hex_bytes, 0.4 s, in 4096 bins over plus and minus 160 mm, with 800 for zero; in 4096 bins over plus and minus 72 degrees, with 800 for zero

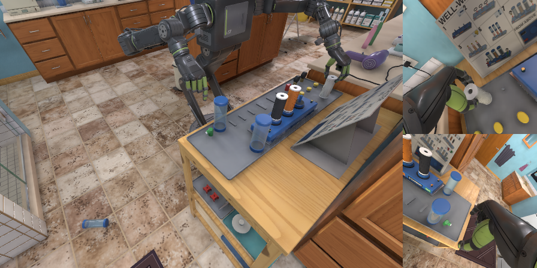R -29 384 612, 1 100 0, 61 -1 -79, 52, tips 15 1 124, 15 92 126, 6 44 75, -10 40 66, -22 39 60. L 631 476 856, 2 100 -4, -61 4 79, 34, tips 15 -21 124, 24 -70 125, 7 -71 125, -10 -40 63, -21 -39 57. Base. Camera 1379, -2 70 71, 100 3 0

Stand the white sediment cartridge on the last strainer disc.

7FD803803800800800761800800800800800800800800800800800800800800800B6D83F6008087F8800CCA8008008007FF81D7FB7F58107FC8027FE7CA8087F87E0800800800
